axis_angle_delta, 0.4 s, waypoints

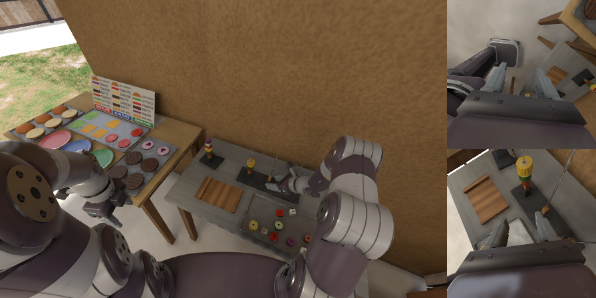R 490 -233 172, 53 46 -71, 66 -75 1, 56. L 245 310 382, 0 0 -100, 100 -9 0, 60. Base. Camera 21 0 908, 68 1 -73, 1 -100 0

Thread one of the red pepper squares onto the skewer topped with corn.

right position: -7.7 -5.0 -9.9; rotation: -0.05 0.06 1.00 7.8
left position: 0.0 0.0 0.0
base: 0.0 0.0 0.0
